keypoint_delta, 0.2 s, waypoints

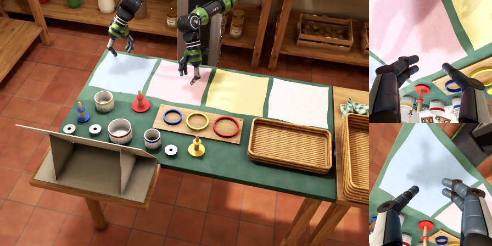R -271 1090 1347, -1 100 1, 85 0 53, 46, tips 0 -32 146, 12 31 146, -12 31 146. L 31 1104 1194, -17 98 -4, 55 6 -83, 46, tips 0 32 145, 12 -31 147, -12 -31 147. Base. Camera 1187, 1 76 65, 100 -1 0

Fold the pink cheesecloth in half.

R564513469518501487483501512t500500500i500500500m500500500 L516508512494499491533507518t500500500i500500500m500500500 B500500500
